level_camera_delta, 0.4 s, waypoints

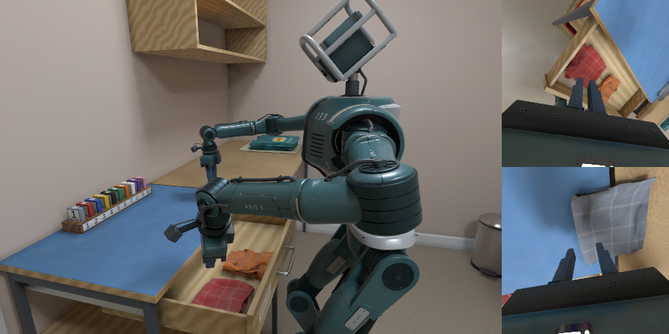R -181 421 1312, 4 100 7, 28 -8 96, 38. L -104 400 632, -16 90 40, -19 -43 88, 10. Base. Camera 1303, -1 27 96, 100 2 0

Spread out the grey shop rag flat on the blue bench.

R499568505500500501500 L500500500 B500500500
